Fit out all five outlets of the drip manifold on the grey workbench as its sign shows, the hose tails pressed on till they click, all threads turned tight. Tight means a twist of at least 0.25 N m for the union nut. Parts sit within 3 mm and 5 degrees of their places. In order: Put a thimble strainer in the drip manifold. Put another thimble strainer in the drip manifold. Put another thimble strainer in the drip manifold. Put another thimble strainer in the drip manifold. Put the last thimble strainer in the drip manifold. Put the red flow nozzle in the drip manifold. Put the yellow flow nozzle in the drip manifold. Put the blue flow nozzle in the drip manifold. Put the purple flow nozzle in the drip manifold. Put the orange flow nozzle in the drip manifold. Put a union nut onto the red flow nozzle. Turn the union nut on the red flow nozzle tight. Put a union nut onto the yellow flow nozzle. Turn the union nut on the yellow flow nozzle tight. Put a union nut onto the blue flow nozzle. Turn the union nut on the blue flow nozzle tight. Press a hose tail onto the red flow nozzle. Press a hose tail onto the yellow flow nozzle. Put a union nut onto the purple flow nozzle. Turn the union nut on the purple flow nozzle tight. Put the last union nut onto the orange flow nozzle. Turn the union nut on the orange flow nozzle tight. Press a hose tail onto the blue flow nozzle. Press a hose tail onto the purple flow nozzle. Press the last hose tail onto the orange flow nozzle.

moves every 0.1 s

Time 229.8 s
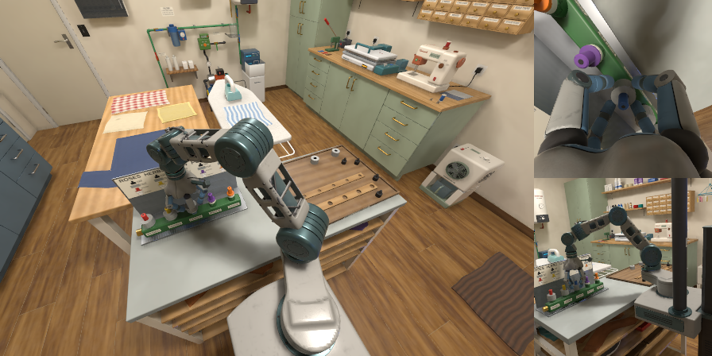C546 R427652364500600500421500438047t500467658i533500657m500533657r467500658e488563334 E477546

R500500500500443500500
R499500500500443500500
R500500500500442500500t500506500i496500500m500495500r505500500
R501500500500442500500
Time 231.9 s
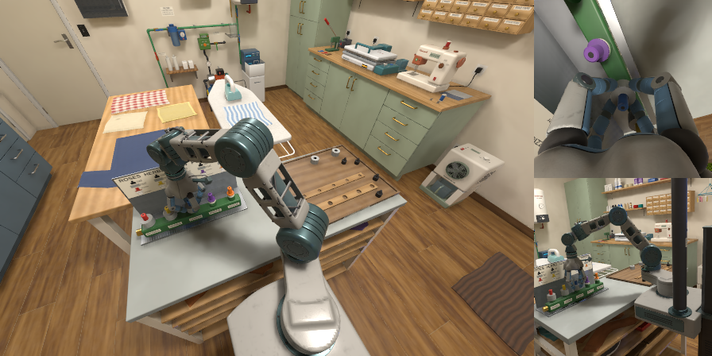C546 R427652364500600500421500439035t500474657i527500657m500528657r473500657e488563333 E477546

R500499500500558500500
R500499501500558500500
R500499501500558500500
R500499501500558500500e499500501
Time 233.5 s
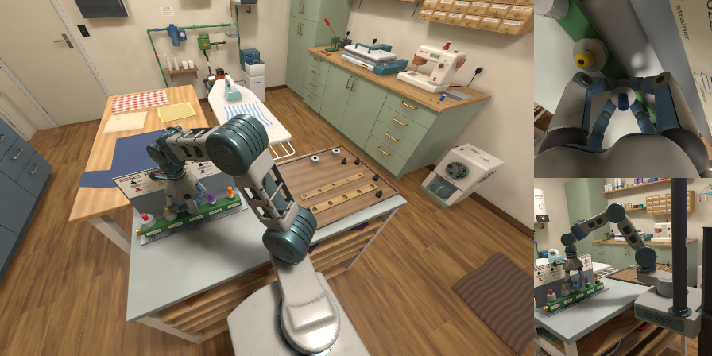C546 R427652364500600500587500550038t500472658i528500657m500529657r471500658e485559331 E477546

R502500501500509500500t500496500i505500500m500505500r495500500
R501500500500479500500
R500500500500456500500i502500500m500502500r498500500
R500500499500445500500t500499499
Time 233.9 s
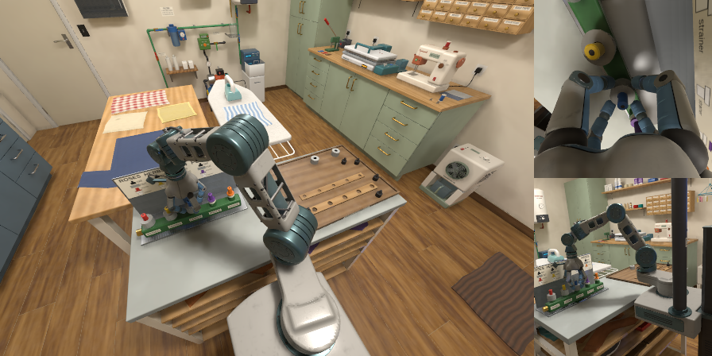C546 R427652364500600500563500578045t500469658i532500657m500533657r467500658e485559331 E477546

R500500500500443500500m500499500
R500499500500442500500t500499500
R500500500500442500500i501500500
R500500500500442500500
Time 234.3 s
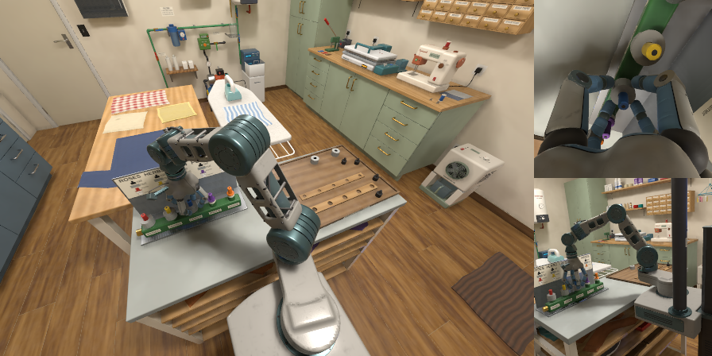C546 R427652364500600500485500599046t500468657i532500657m500532657r467500658e486560332 E477546

R500500500500442500500t500499500m500501500
R500500500500442500500
R500500500500443500500e503505503
R500500500500443500500
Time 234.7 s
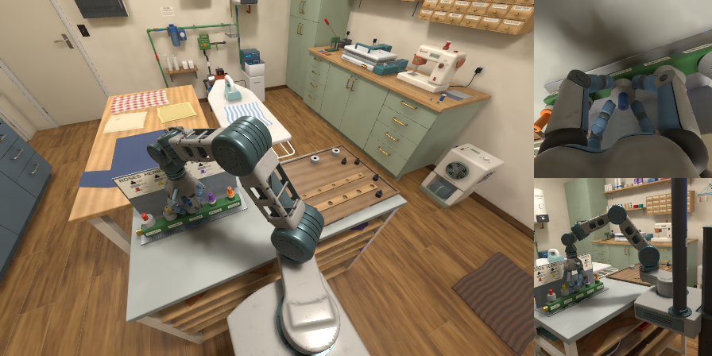C546 R427652364500600500423500564047t500467657i533500657m500533657r467500658e487561333 E477546

R501500500500442500500
R500499500500442500500
R500500500500442500500
R500500500500442500500
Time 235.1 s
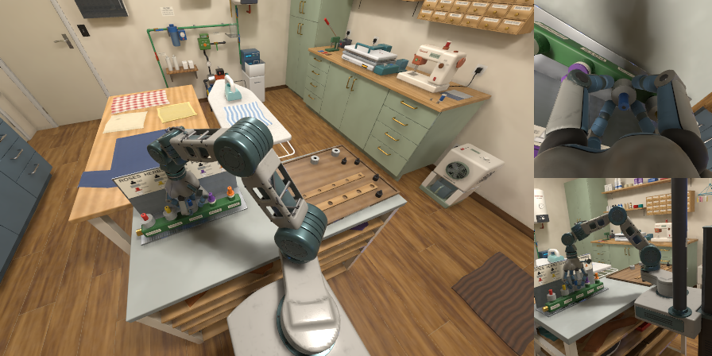C546 R427652364500600500401500486048t500467657i533500657m500533657r467500658e488562333 E477546

R500500500500442500500
R500500500500442500500
R500500500500443500500
R500500500500443500500
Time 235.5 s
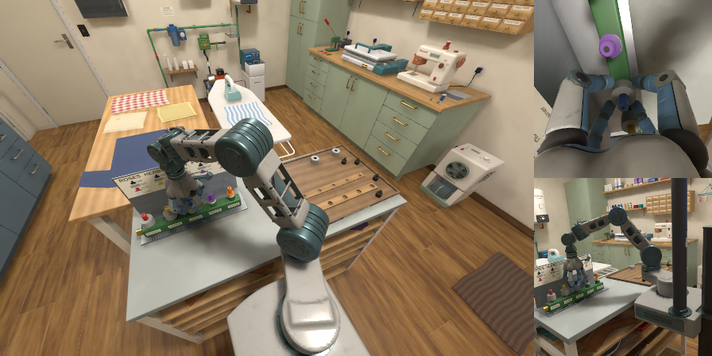C546 R427652364500600499453500412048t500467657i533500657m500533657r467500658e488563334 E477546

R500500500501442500500t500505500i495500500m500495500r506500500
R500500500500442500500
R500500500500446500500t500505500i495500500m500495500r506500500
R500500500500466500500t500505500i495500500m500495500r501500499
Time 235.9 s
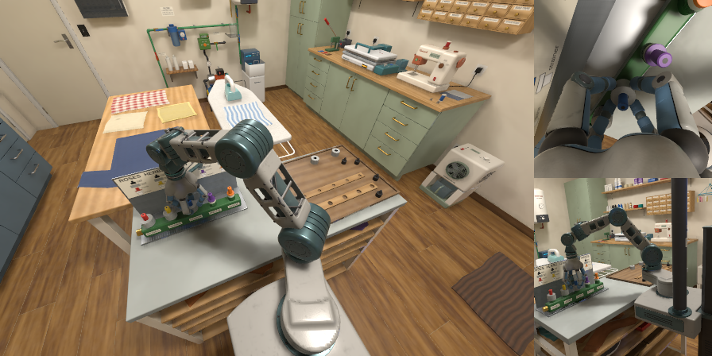C546 R427652364500600500529500404039t500471658i529500658m500530658r471500658e488564334 E477546

Rt500502499i496500499m500496499r506500498
Rt500507497i488500495m500488495r515500494
Rt500510495i484500492m500483492r520500492
Rt500511495i482500492m500482492r520500491
Rt500509496i485500493m500485493r517500492
hold
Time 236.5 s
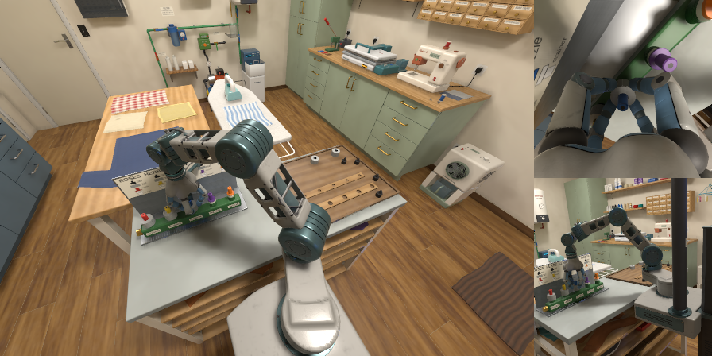C546 R427652364500600500533500405035t500473657i527500657m500528657r473500658e488564334 E477546

R501499500500512500500e503502501
R501499500500533500500
R501499500500549500500
R500499500500554500500t500510496i483500493m500483493r520500492
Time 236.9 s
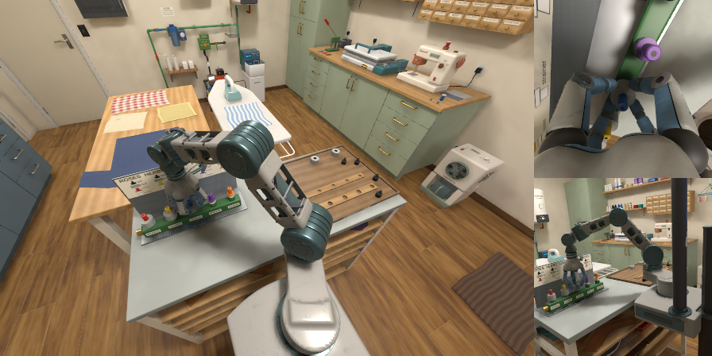C546 R427653364500600500503500400036t500473657i527500657m500528657r472500657e488564334 E477546

R500499500500555500500t500512495i481500491m500481491r522500490
R500499500500555500500t500513495i479500490m500479490r524500489
R500499500500556500500
R500499500500556500500
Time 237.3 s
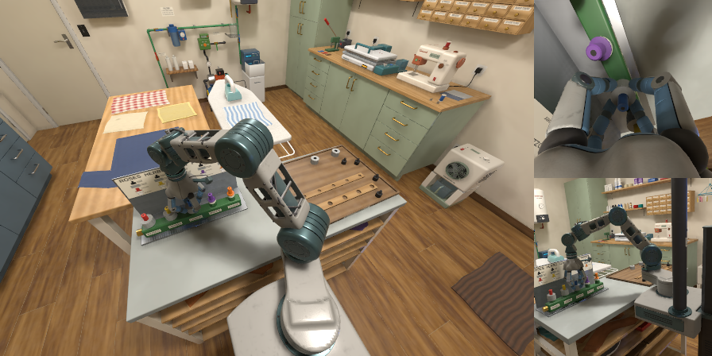C546 R427653364500600500424500435035t500473657i527500657m500527657r473500657e488563334 E477546

R500499500500555500500
R500499501500555500500
R500499501500555500500e500501500
R500499501500555500500
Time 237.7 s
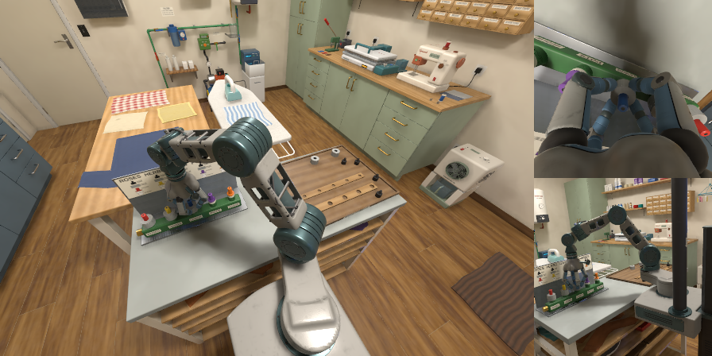C546 R427653364500600500400500509035t500473657i527500657m500527657r473500657e487562333 E477546

R500499501500548500500
R500499501500536500500
R500499501500526500500
R501499501500522500500
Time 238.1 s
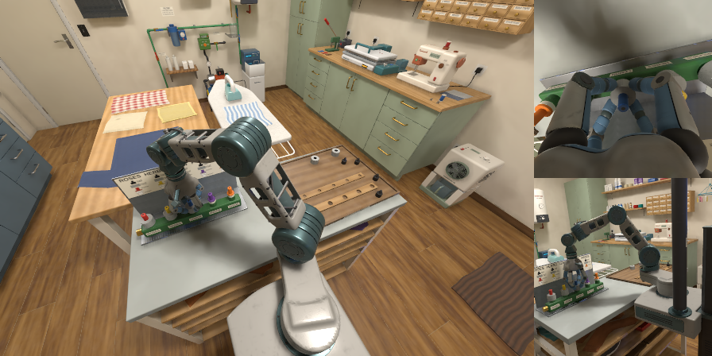C546 R427653364500600500418500557035t500473657i527500657m500527657r473500657e487562333 E477546

R501499501500521500500
R501499501500521500500
R501499501500522500500
R501499501500522500500
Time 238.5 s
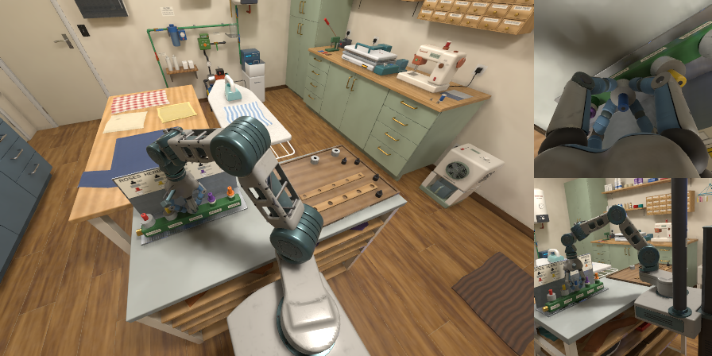C546 R427653364500600500439500579035t500473657i527500657m500527657r473500657e486561333 E477546

R501499501500522500500
R501499501500522500500
R501499501500519500500
R501499501500514500500
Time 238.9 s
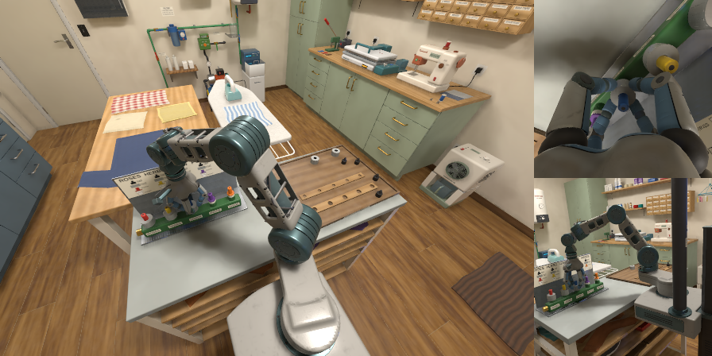C546 R427653364500600500467500595035t500473657i527500657m500527657r473500657e486561332 E477546

R500500500500500500500
hold
hold
hold
hold
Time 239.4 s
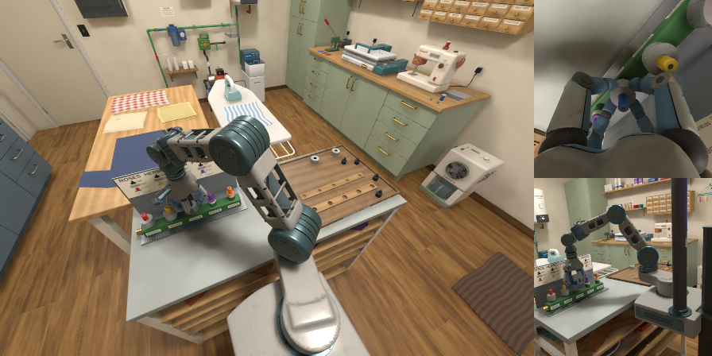C546 R427653364500600500467500595035t500473657i527500657m500527657r473500657e486561332 E477546

Rm499480491r522500490
Rt500506498i490500496m500490496r511500496
R501499500500499500500t500499500i501500500m500501500r499500500
R501499500500500500500t500498500i502500500m500502500r498500500
R500498500t500496500i504500500m500504500r496500500
R500490500t500495500i505500500m500505500r494500500
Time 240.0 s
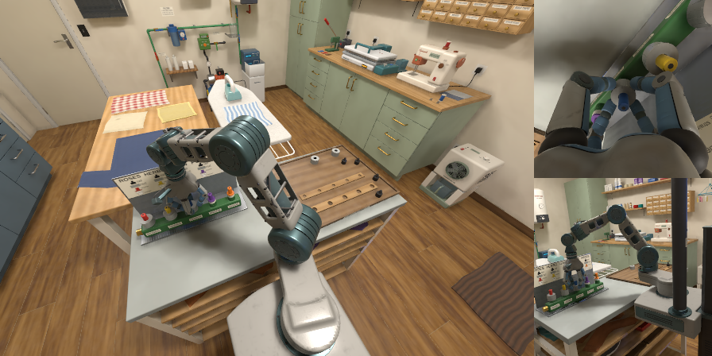C546 R427652364500600500467500594040t500471657i529500657m500530657r471500658e486561332 E477546

R501479500t500495500i505500500m500505500
R508469501m500503500r497500500
R517466503
R533476506
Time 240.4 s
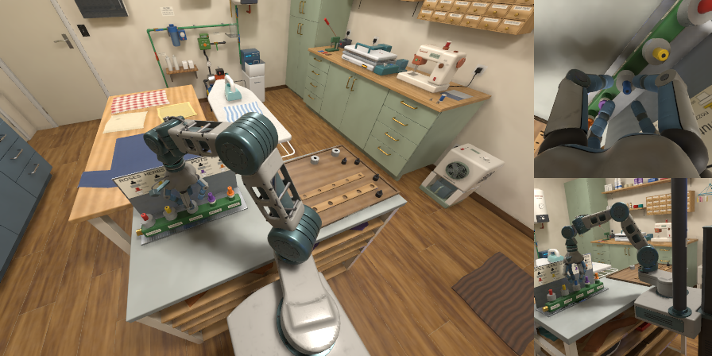C546 R430641364500600500467500595050t500466657i534500657m500534657r466500658e491557330 E477546

R547491507t500505500i494500500m500495500r507500499
R555499508t500511500i488500500m500489500r511500499
R556501508t500506500i495500500m500495500r502500499
R555502507t500503499i493500498m500493498r508500498
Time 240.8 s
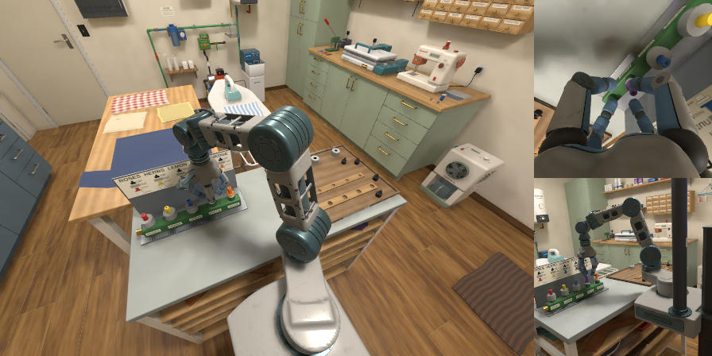C546 R451639367500600500467500595034t500474657i527500658m500527657r473500657e508553327 E477546

R555502507t500503500i496500500m500496500r504500500
R556501508t500504499i493500498m500494498r506500498
R556502508t500509497i486500494m500487495r511500495
R555502508t500501501i500500501m500499501r500500501
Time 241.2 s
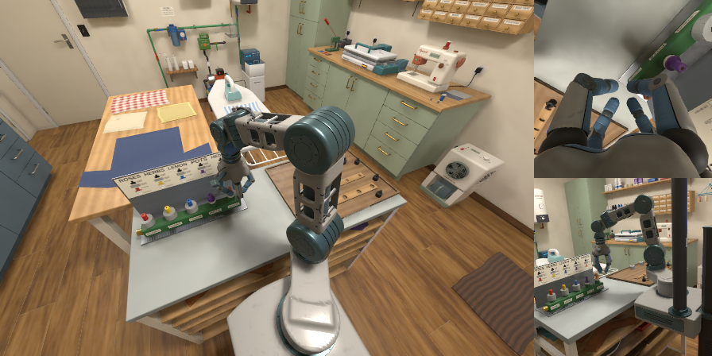C546 R472640370500600500467500594027t500477656i522500656m500523656r477500656e524551323 E477546

R555502508500499499500t500502500i496500499m500496499r504500499
R555503508500496499500t500497502i507500503m500506503r495500503
R555504508500493500500m500504502r497500502
R555503508500492500500e527500492
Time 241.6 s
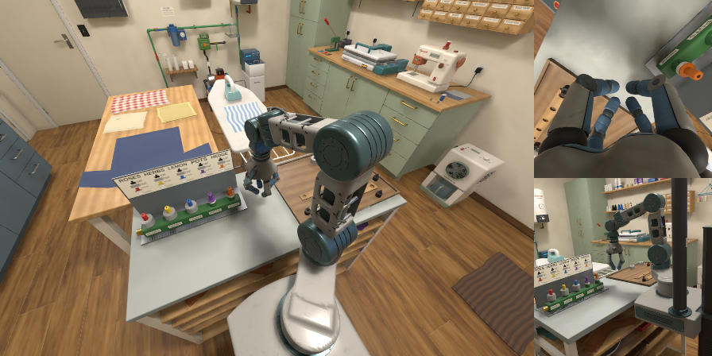C546 R495641373500600500464500593023t500478657i520500656m500520656r480500656e536550318 E477546

R555503508500492499500i502500501
R555504508500492499500
R554504508500491500500
R555504508500491500500
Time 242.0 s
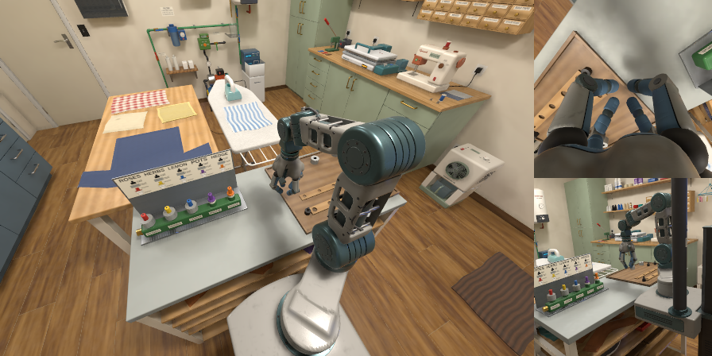C546 R518643377500600500453500588026t500477657i523500657m500523657r477500657e545550315 E477546

R556504508500492499500
R555504508500492499500
R555504508500491499500
R555504508500491500500
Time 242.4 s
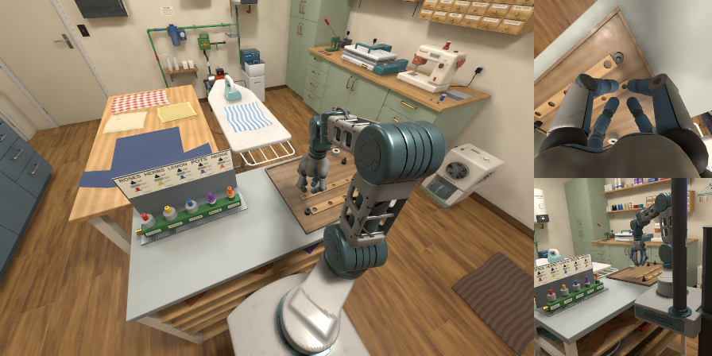C546 R544644380500600500441500580026t500477657i523500657m500523657r477500657e552551314 E477546

R555504508500492500500
R555504508500492499500
R555504508501491499500
R555504508501491499500
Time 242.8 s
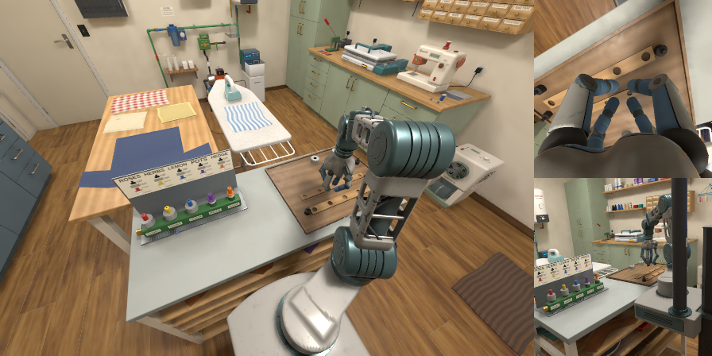C546 R564646383500600499432500574026t500477657i523500657m500523657r477500657e559552318 E477546

R555503507500492499500
R554504508500492499500
R555504508501492500500e526512512
R555504508501491500500e528513512
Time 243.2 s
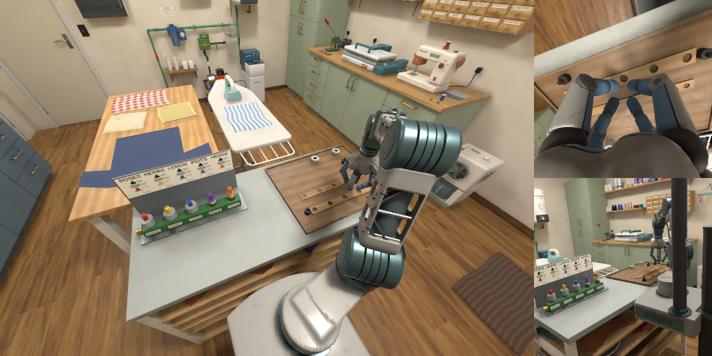C546 R590648386500600500423500563026t500477657i523500657m500523657r477500657e568556323 E477546

R555504507500491499500e527515513
R554504508500491499500e526516515
R553504508501492499500
R547503507501492500500
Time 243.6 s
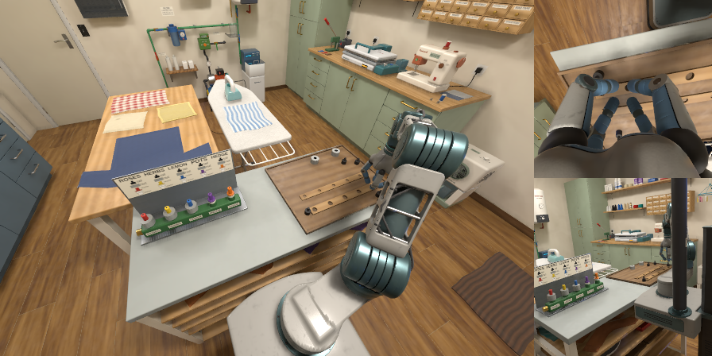C546 R613649389500600500415500553026t500477657i523500657m500523657r477500657e580563329 E477546

R537503505500492500500
R524502504500491499500
R515501503501492499500
R507500501501493499500
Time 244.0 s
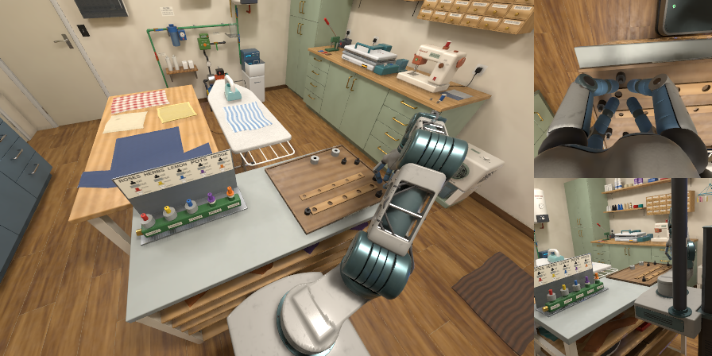C546 R625650391500600500409500542027t500477657i523500657m500523657r477500657e586568333 E477546

R503500500500494499500
hold
R499499501500499500500
hold
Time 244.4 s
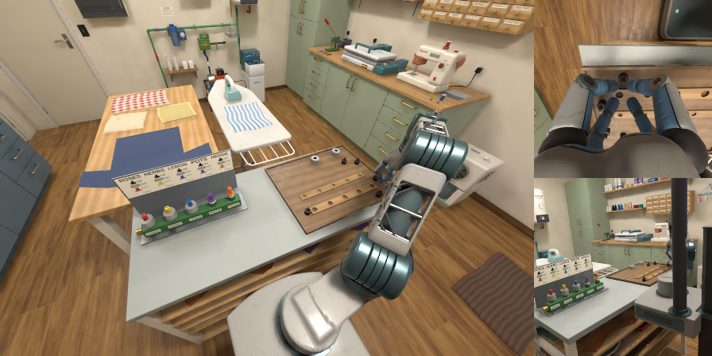C546 R626650391500600500407500537027t500477657i523500657m500523657r477500657e586568333 E477546

R500500500
hold
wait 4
R499501500
hold
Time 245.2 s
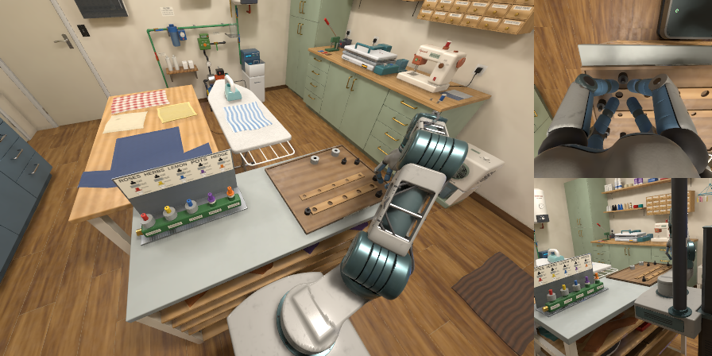C546 R626651391500600500407500537027t500477657i523500657m500523657r477500657e586568333 E477546

hold
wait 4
R500511501
R500523502
R500530502
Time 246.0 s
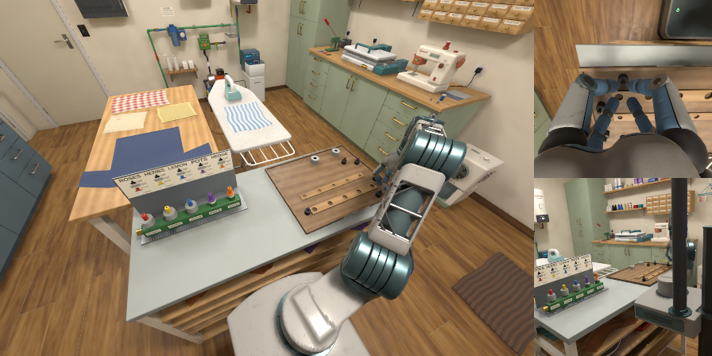C546 R626655392500600500407500537027t500477657i523500657m500523657r477500657e587570334 E477546

R500530501
R499523500t500503499i495500498m500495498r505500498
R500513500t500502500i498500500m500498500r502500500
R500505500t500503499i494500498m500494498r506500498
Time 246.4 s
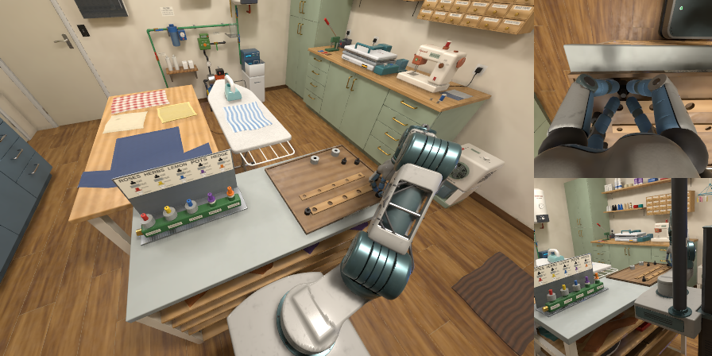C546 R625664392500600500407500537024t500478657i521500657m500521657r479500657e588573337 E477546

Rt500507497i489500495m500489495r511500495
R500500500t500501499i498500499m500498499r502500499
Rt500503499i495500498m500495498r505500498
Rt500499503i507500504m500502504r493500504
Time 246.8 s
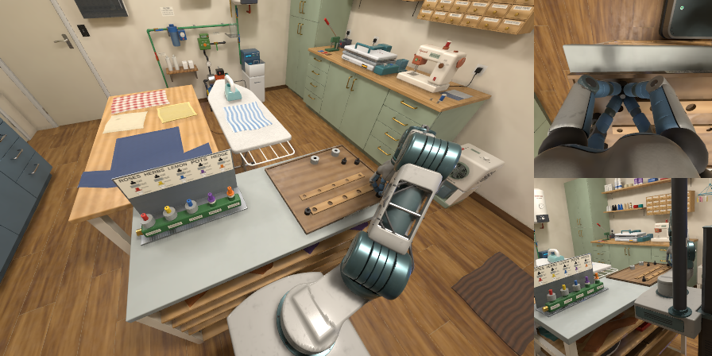C546 R626665392500600500407500537013t500483655i515500654m500515654r485500654e588573337 E477546

hold
Rt500501502m500501503r494500503
Rt500504500i503500501m500497501
Rt500505500m500495500
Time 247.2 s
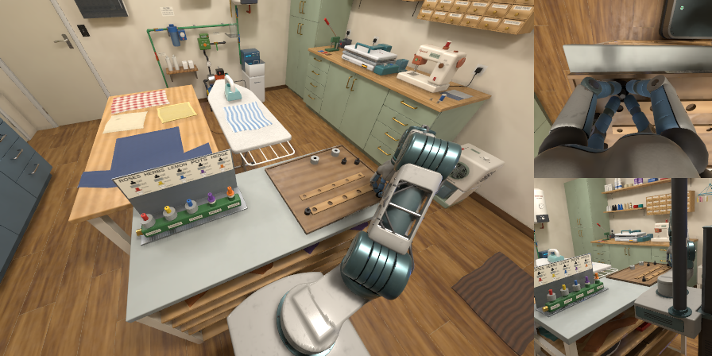C546 R626665392500600500407500537012t500484658i521500658m500515658r480500657e588573337 E477546

Rt500505500m500494500
Rt500502499i497500499m500497498r503500499
Rt500506496i490500496m500490494r510500496
Rt500510493i483500492m500483489r516500492
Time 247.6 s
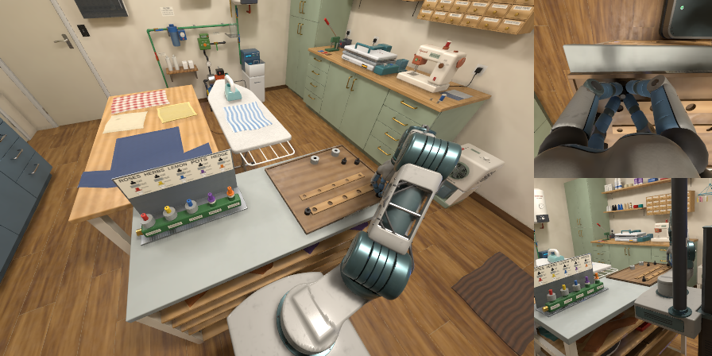C546 R626665392500600500407500537009t500486658i520500657m500513658r480500657e588573337 E477546

Rt500511493i483500491m500482489r516500491
Ri489500494r511500494
Ri490500495
hold
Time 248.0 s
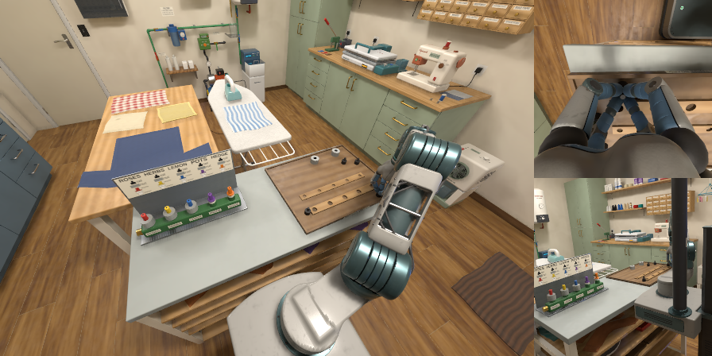C546 R626665392500600500407500537006t500487656i513500654m500512657r487500654e588573337 E477546

hold
R499489500
R498477500
R493465498
